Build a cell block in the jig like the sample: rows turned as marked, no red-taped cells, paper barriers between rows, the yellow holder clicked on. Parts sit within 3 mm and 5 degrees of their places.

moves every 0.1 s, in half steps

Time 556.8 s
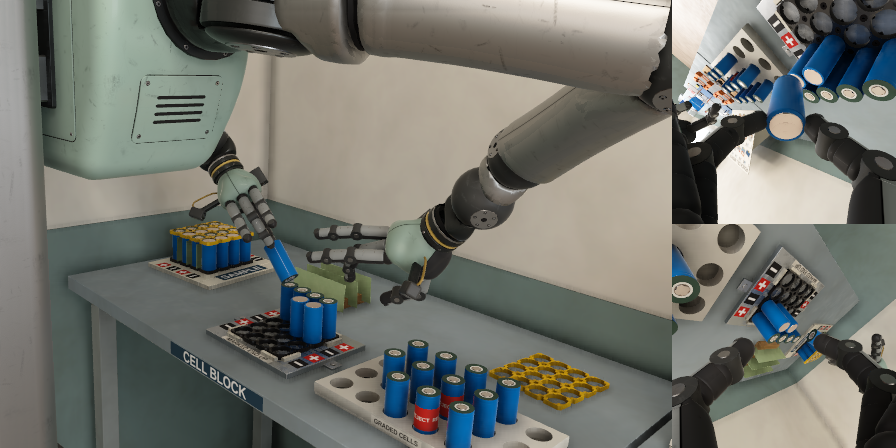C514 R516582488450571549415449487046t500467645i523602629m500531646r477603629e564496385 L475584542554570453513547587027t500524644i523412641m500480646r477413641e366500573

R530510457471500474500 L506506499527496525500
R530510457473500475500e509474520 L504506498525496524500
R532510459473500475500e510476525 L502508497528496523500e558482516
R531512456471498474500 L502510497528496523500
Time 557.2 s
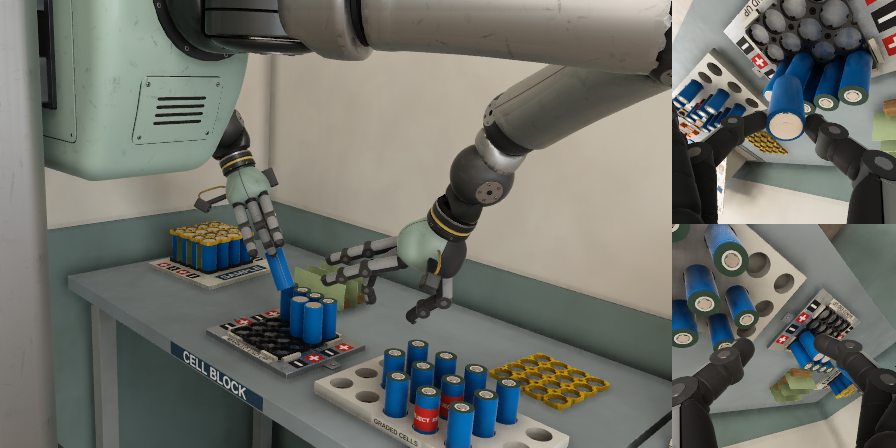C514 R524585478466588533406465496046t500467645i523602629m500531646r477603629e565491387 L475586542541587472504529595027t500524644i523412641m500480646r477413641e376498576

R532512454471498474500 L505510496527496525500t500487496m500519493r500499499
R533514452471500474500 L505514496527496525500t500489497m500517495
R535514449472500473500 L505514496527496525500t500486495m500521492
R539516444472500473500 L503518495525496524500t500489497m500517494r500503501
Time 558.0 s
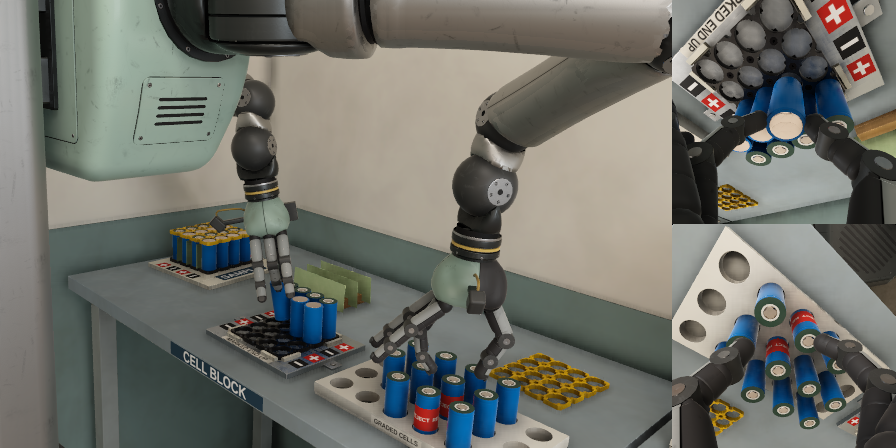C514 R543596454496600500400496503046t500467645i523602629m500531646r477603629e567489393 L478601542520598496496504600027t500525644i523412641m500480646r477419644e404500578

R514548478 L500520500r500504502e511504498
R505538492 Le504494501
R499522497
hold
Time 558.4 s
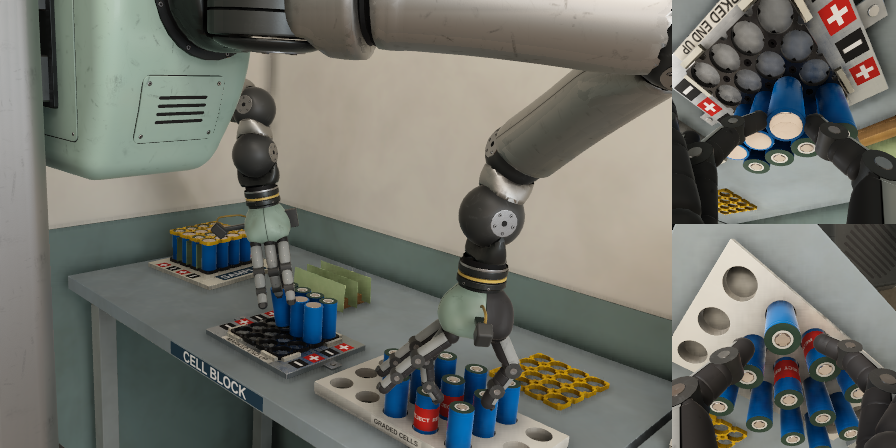C514 R544603452496600500400496503046t500467645i523602629m500531646r477603629e567492392 L479603542520598496496504600027t500525644i523412641m500480646r477422645e405500577

hold
hold
hold
hold
R497498501 L497496501
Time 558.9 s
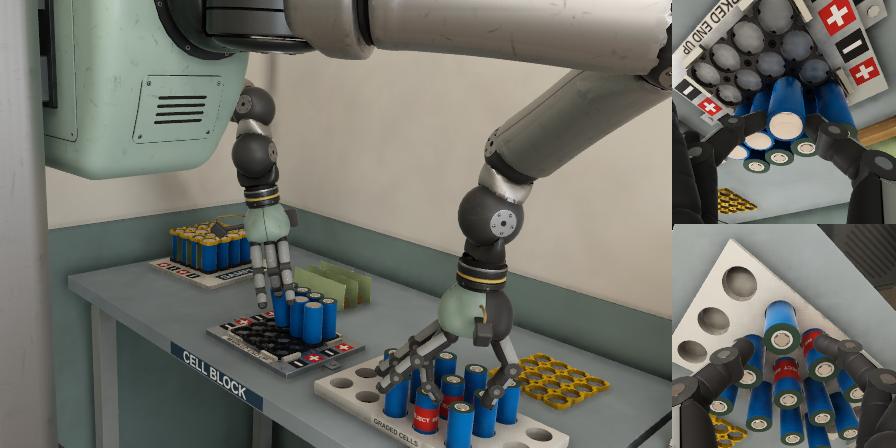C514 R544603452496600500400496503046t500467645i523602629m500531646r477603629e567492392 L478602542520598496496504600027t500525644i523412641m500480646r477422645e405500577

R496498502
hold
hold
hold
L503502499501500498500
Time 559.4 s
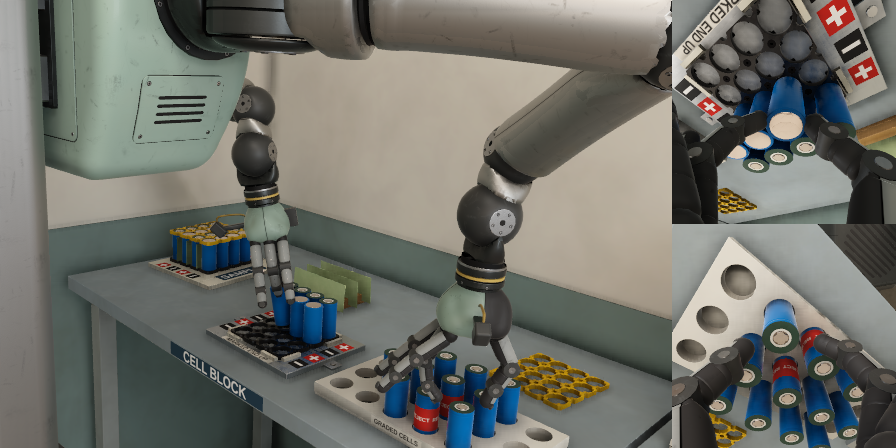C514 R544603452496600500400496503046t500467645i523602629m500531646r477603629e567492392 L478602543520598496496504600027t500525644i523412641m500480646r477422645e405500578

L508508498504500498500
L506508499
L499506497
L494502498
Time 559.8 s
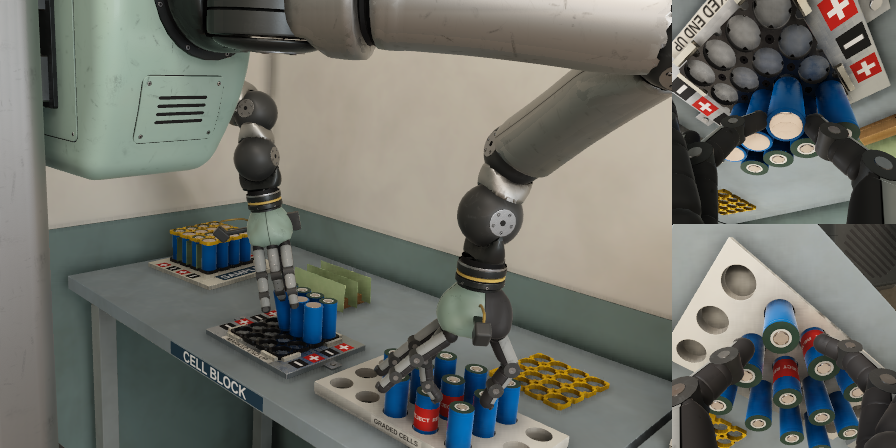C514 R544603452496600500400496503046t500467645i523602629m500531646r477603629e567492392 L480604543521598498496503600027t500525644i523412641m500480646r477422645e406502577

L491500499
L497500498499500504500
L504500498501500510500
L512498496505498515500
